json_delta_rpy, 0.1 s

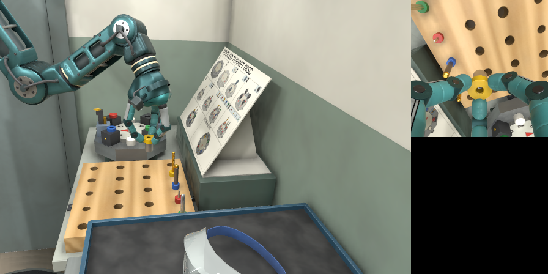R 524 -54 1054, -3 6 -100, -79 61 6, 23, tips 0 -19 152, 17 10 152, -17 10 152. Base. Camera 636 -767 1387, 3 91 -42, 100 0 6

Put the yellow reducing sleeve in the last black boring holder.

{"arm": {"position": {"x": 3.4, "y": 28.1, "z": 0.5}, "grip": 0.05}}
